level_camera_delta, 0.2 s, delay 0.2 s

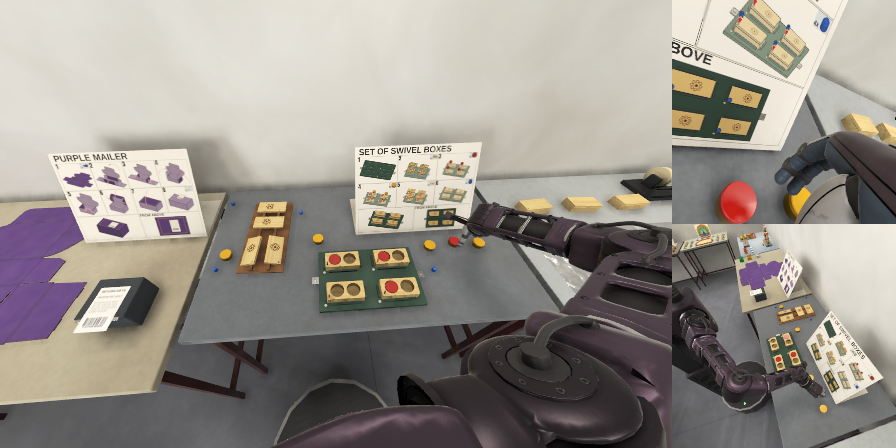R 415 578 445, 0 100 0, 65 0 76, 51, tips 13 8 104, 20 71 105, 5 71 105, -8 34 55, -18 33 50. Base. Camera 645, 0 75 66, 100 0 0

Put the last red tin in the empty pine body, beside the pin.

R498521519501501500501t500500500i500500500m500500500r500500500l500500500 B500500500
